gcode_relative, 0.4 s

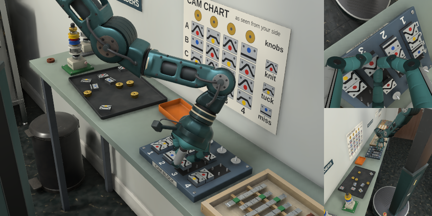R 441 -71 57, -26 32 -91, 41 89 20, 17, tips 0 -21 152, 6 4 146, -19 11 152. Base. Camera 462 -976 729, -7 86 -50, 100 7 -1

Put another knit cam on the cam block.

G91 G1 X-0.5 Y-0.6 Z-11.7 A0.0 B0.0 C0.0 S1.3
